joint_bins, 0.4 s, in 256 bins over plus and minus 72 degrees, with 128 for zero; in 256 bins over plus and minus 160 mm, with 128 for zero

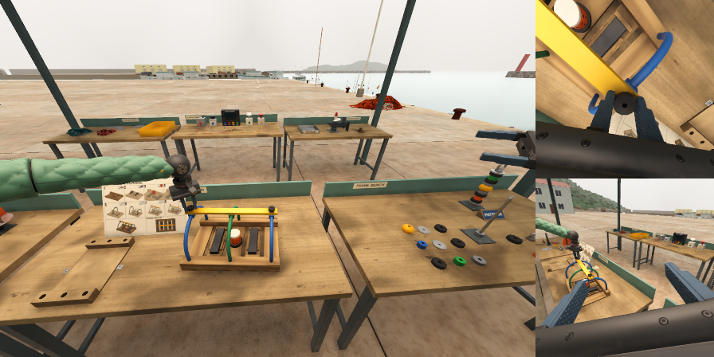R joints -7 60 47 106 -50 70 -59, 585 -656 578, 63 77 -7, 76 -60 26, 110. L joints 99 51 -110 103 -87 75 -101, 783 288 239, 0 0 -100, -47 88 0, 29. Torso joints 757. Base. Head -4 31. Camera 151 -10 759, 85 -6 -52, -7 -100 0

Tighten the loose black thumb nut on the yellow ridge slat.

128 128 128 128 128 128 128 255 127 128 129 128 127 128 44 0 131 128 128 128 128 128
